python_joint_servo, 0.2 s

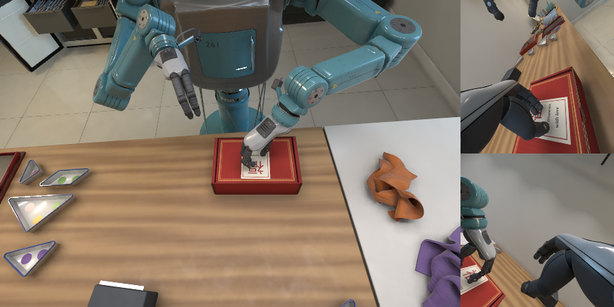R joints 65 25 -42 141 16 -95 52, 513 -63 243, 53 26 -81, 79 18 58, 52, tips 15 14 125, 21 80 125, 4 81 125. L joints 94 40 -82 104 78 -55 7, 552 79 87, 2 -2 -100, -54 84 -3, 26, tips 14 -26 124, 21 -67 126, 4 -67 125. Torso joints 188. Base. Camera 885 45 633, -53 -6 -84, 0 100 -7
right.servo_j([1.139, 0.439, -0.728, 2.468, 0.282, -1.659, 0.909])
right.gripper.move(0.052)
right.move_thumb(0.015, 0.014, 0.125)
right.move_index(0.021, 0.080, 0.125)
right.move_middle(0.004, 0.081, 0.125)
left.servo_j([1.637, 0.702, -1.426, 1.810, 1.366, -0.958, 0.121])
left.gripper.move(0.026)
left.move_thumb(0.014, -0.026, 0.124)
left.move_index(0.021, -0.067, 0.126)
left.move_middle(0.004, -0.067, 0.125)
torso.move(0.188)
base.move(0.000, 0.000, 0.000)

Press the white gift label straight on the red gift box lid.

right.servo_j([1.140, 0.438, -0.728, 2.468, 0.282, -1.660, 0.909])
right.move_index(0.021, 0.079, 0.125)
left.servo_j([1.641, 0.704, -1.423, 1.810, 1.377, -0.968, 0.117])
left.move_thumb(0.015, -0.026, 0.125)
left.move_index(0.021, -0.068, 0.126)
left.move_middle(0.004, -0.068, 0.125)
